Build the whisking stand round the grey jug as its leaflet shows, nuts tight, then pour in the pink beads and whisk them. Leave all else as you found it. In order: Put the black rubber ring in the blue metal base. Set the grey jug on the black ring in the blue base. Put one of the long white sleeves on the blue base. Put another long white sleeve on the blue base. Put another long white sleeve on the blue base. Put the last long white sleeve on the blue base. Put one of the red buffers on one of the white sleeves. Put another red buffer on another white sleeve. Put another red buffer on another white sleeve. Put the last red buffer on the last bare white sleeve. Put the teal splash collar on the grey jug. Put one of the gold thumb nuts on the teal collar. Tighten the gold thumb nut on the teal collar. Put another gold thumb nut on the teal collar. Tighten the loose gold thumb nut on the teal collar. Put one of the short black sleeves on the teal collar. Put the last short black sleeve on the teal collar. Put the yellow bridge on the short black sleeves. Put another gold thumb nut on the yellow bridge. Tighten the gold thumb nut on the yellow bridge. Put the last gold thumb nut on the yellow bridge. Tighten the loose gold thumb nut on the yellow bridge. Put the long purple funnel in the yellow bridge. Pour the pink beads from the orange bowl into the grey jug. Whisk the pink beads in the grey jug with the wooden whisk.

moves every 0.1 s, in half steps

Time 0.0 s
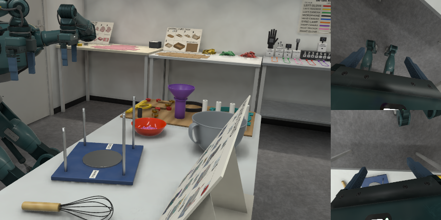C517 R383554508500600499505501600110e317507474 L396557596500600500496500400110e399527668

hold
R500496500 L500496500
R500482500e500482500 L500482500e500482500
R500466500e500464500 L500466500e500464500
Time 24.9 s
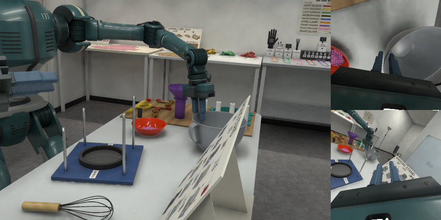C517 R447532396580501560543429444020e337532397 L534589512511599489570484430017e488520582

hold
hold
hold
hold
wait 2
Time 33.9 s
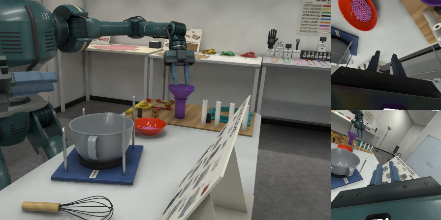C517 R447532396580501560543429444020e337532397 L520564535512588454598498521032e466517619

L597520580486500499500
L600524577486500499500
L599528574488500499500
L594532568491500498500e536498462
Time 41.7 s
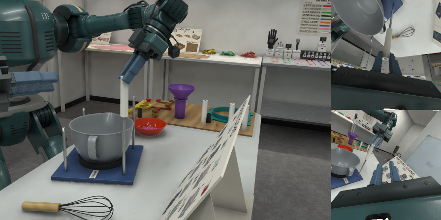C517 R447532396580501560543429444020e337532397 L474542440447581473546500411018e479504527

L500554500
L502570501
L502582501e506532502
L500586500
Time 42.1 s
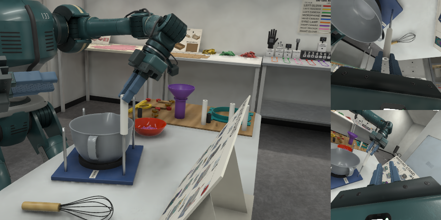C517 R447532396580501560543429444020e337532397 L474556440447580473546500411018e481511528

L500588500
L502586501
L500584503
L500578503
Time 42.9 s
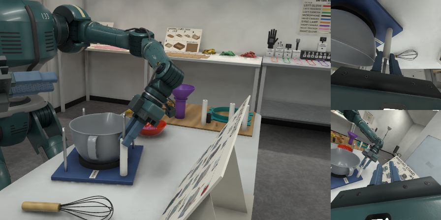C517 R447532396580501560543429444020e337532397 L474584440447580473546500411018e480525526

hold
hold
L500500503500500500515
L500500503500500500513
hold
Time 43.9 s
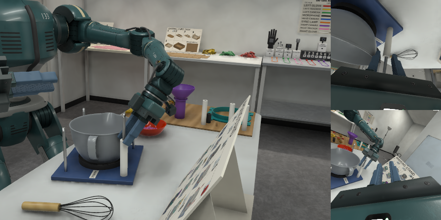C517 R447532396580501560543429444020e337532397 L474581441447581473546500411031e480524527

L515428516505502494505
L530416537506504489500
L554420565508506486500
L572436588509506484497e519440562
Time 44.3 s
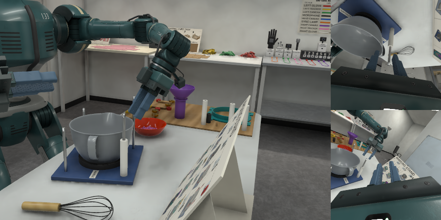C517 R447532396580500560543429444020e337532397 L483565451454586478543500410036e483514533

L584454602509506482500e520450567
L589468608510508480500
L591484612512510477500
L592490611511510476500
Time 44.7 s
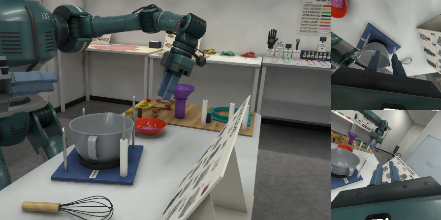C517 R447532396580501560543429444020e337532397 L500559470465593485539500408033e487506547

L592496611511508476500
L594500612512508474500e503482560
L595504610512508474500
L595504610510508473500
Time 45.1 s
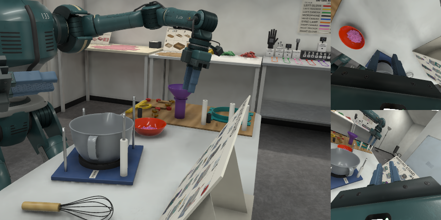C517 R447532396580501560543429444020e337532397 L522559497485599495533500406033e488502561

L593510609509508474500
L593512609509508474500
L593514609508508476500
L594516608508508476500e495502541
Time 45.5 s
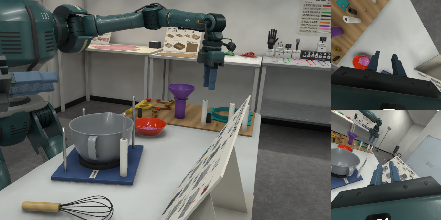C517 R447532396580501560543429444020e337532397 L543561519503600501527500404033e488504572

L594522608507508478500
L592526604507506478500
L587534597506504482500
L578538586504504485500
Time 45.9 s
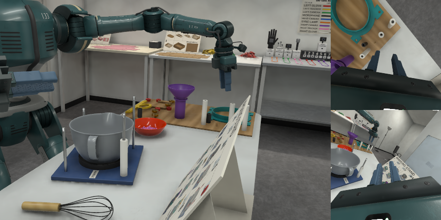C517 R447532396580501560543429444020e337532397 L562567541517598505523501403033e488507577

L557538560503504490500
L535534533
L516522512500500497500
hold
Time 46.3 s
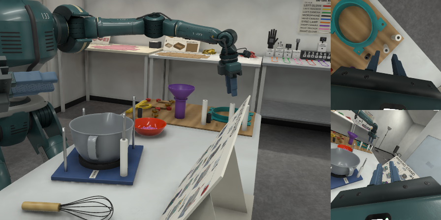C517 R447532396580501560543429444020e337532397 L569573548520598505521500402033e489512575

hold
hold
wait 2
L503512500
L506526499
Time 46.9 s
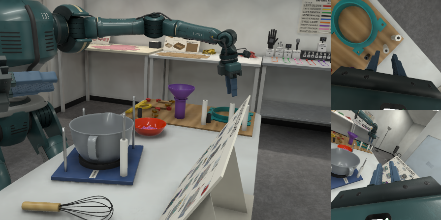C517 R447532396580501560543429444020e337532397 L569573547521598505522500402033e489512575

L508542499
L510550500
L510546500
L509534502
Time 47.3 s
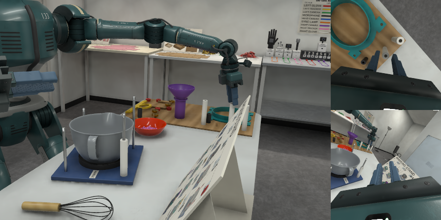C517 R447532396580501560543429444020e337532397 L571583547520598505521500402033e489518571

L504518501
hold
hold
hold
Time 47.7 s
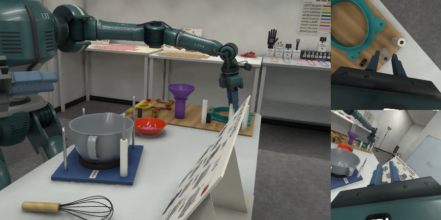C517 R447532396580501560543429444020e337532397 L571585547520598505521500402033e489519569

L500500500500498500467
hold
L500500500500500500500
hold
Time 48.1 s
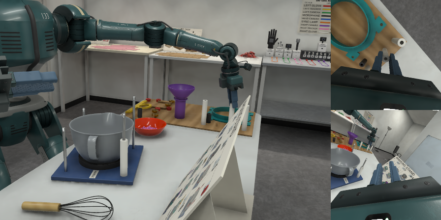C517 R447532396580501560543429444020e337532397 L571585547520598505522500402018e490519569

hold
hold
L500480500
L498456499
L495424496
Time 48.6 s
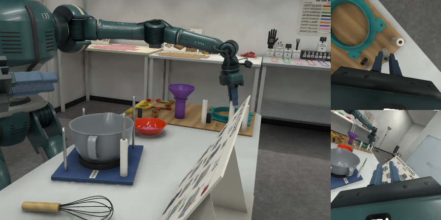C517 R447532396580501560543429444020e337532397 L571582547520598505522500402018e489517570

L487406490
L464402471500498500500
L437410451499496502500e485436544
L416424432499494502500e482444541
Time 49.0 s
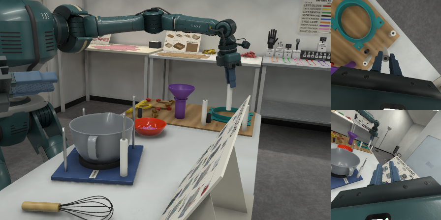C517 R447532396580501560543429444020e337532397 L564561542521598505523500403019e487505578

L405440424500494503500
L398454419502494501500
L395460417
L395466417499494502500
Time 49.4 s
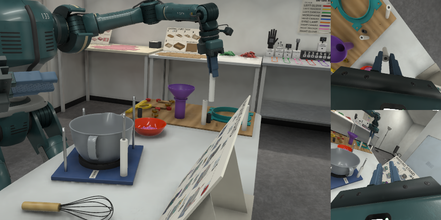C517 R447532396580501560543429444020e337532397 L543550526521598506527500404018e485498582

L394472414499494502500
L393478413500494503500e498472469
L391480412500494503500e498466456
L392482414499492502500
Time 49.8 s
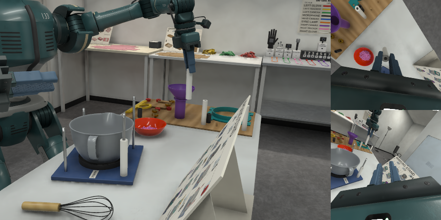C517 R447532396580501560543429444020e337532397 L520545508520598507532500405018e484492576

L393484416499492502500
L393486416499494502500
L393488413502494501500
L392492414502494501500e486470415
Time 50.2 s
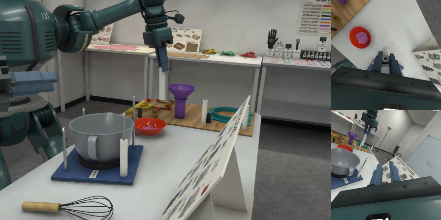C517 R447532396580501560543429444020e337532397 L497542491520598508537500407018e483487562

L392492414500494500500e478470412
L392494414497494500500e474476408
L394496414499494502500
L394498414500494500500
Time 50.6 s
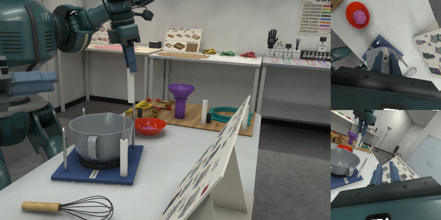C517 R447532396580501560543429444020e337532397 L474541473519598509541500409018e478482543

L394500414500494500500
L393504416499494502500
L395508417499496502500e437500403
L400516420500496500500
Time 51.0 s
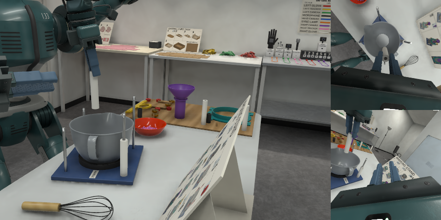C517 R447532396580501560543429444020e337532397 L451542455518598510545501410018e466481521

L412522427
L437528448
L463528470497500500500
L485520486
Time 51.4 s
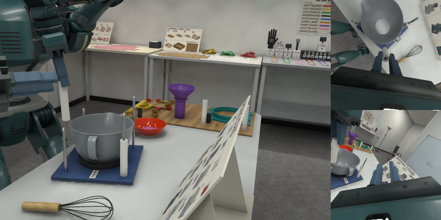C517 R447532396580501560543429444020e337532397 L436547444518598510546500411018e456485508

hold
hold
hold
L502500501
L502504501499500502500
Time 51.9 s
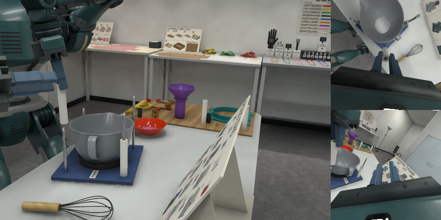C517 R447532396580501560543429444020e337532397 L436548444518598509546500411018e455485508

L502506501498500503500
L500506500496500505500
L500506500
L500508500
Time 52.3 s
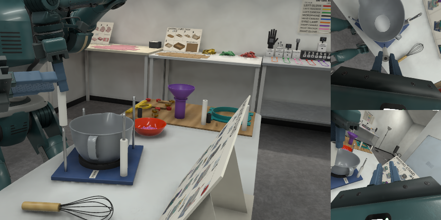C517 R447532396580501560543429444020e337532397 L436550444516598507546499411018e457486509

L500510500
L500510500
L500510500
L501510498
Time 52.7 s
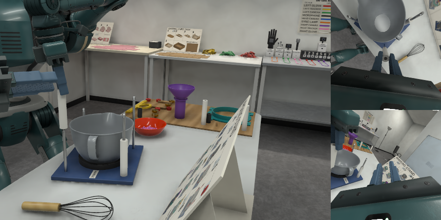C517 R447532396580501560543429444020e337532397 L436551444516598507546499411018e457487509

L500508500
hold
L502500501
hold
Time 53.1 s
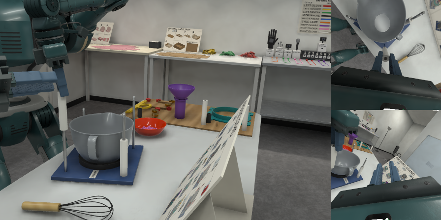C517 R447532396580501560543429444020e337532397 L436552444516598507546499411018e458487508

hold
L500514500
L500530500
L500550500
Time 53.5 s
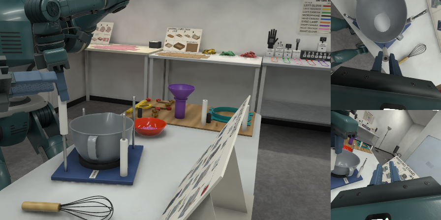C517 R447532396580501560543429444020e337532397 L436557444516598507546499411018e458489508

L501562498
L501576498
L500582500
L501580498e501534488
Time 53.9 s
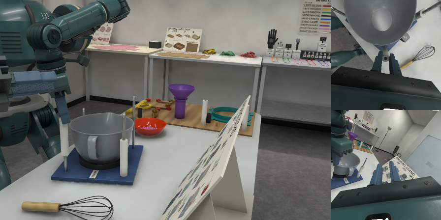C517 R447532396580501560543429444020e337532397 L436573443516598508546500411018e459496505

L501570498e498530489
L501554498
L503538500
L503518500
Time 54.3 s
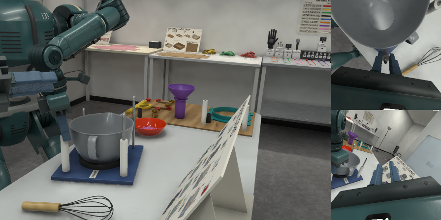C517 R447532396580501560543429444020e337532397 L436582443516598507546500411018e459502503

L501506498
hold
hold
L503500500498498499515
L503500500498498499513
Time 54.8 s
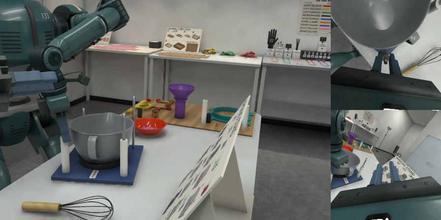C517 R447532396580501560543429444020e337532397 L436583443516598507546499411022e459502503

L500500500500500500500
L498498499
hold
hold
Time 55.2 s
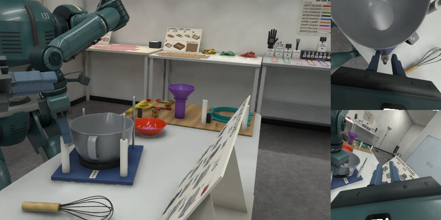C517 R447532396580501560543429444020e337532397 L436583443516598507546499411031e459502503

hold
L500480500499500502505
L503458502499498502500
L517438510498492503497
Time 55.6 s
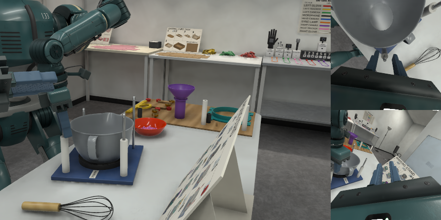C517 R447532396580501560543429444020e337532397 L437578444515599507547499412036e459500504

L536426522497484508500
L564428538493476512500
L586440552490472513500
L598456563489468514500
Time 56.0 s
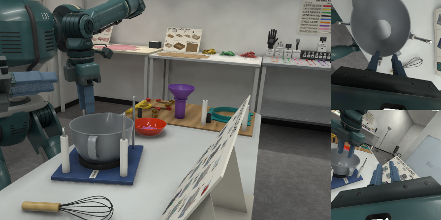C517 R447532396580501560543429444020e337532397 L452563452506600503562498422033e470493518

L600466567489466514500e559484609
L600476570488464513500
L601482572485464514500
L599488574485462514500
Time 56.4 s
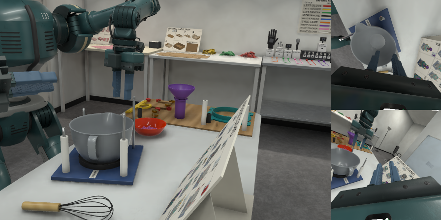C517 R447532396580501560543429444020e337532397 L473558467496600492580499441033e482492542

L600490577483460512500
L599494578480458510500
L599496578478456509500
L597498580478456509500e498524610
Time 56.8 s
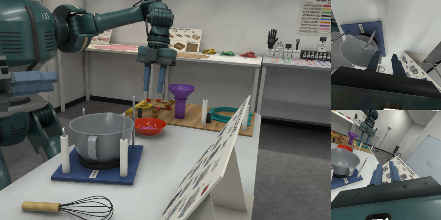C517 R447532396580501560543429444020e337532397 L492557481493597478594499465033e487497568

L597500580478456506500e488524606
L596500582478458503500e483528600
L597502584478458503500e478532593
L599504588477456500500e474532585
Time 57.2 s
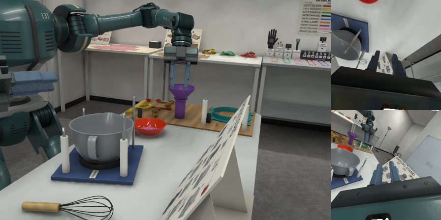C517 R447532396580501560543429444020e337532397 L516557500500591458600500500033e484503590

L596508589477456498500
L595508590478458496500
L595512593478458496500
L595514593479460494500
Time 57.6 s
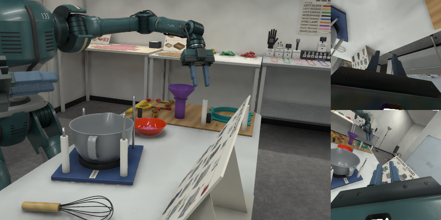C517 R447532396580501560543429444020e337532397 L534559517514584447596500527033e478510605

L592516594480462493500
L592518594482464491500
L592522594484466491500
L594530592486468489500
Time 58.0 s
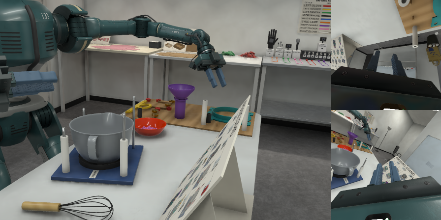C517 R447532396580501560543429444020e337532397 L556564539535574443585501553033e473515611

L594538585488470489500e503508492
L590548567490474490500e519508474
L582552541493480492500
L560548513496488495500
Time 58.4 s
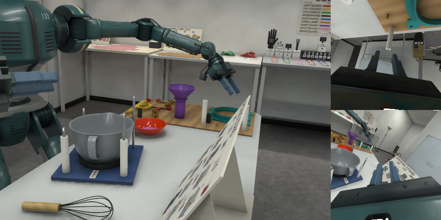C517 R447532396580501560543429444020e337532397 L574574551549568445574501567033e477517607

L539536491
L517520488
L505508494500500500500
hold
hold
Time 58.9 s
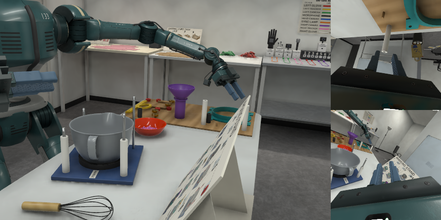C517 R447532396580501560543429444020e337532397 L578577550550567445574500568033e480520601

L500500497
hold
hold
L501498498
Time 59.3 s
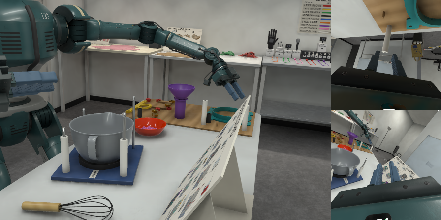C517 R447532396580501560543429444020e337532397 L578577550550567445574500567033e480520601

hold
hold
hold
L506508492
L512516484
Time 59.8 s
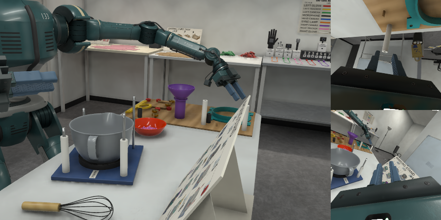C517 R447532396580501560543429444020e337532397 L578578548550567445574500567033e481520600

L519526474
L523530472
L521528476
L518520483
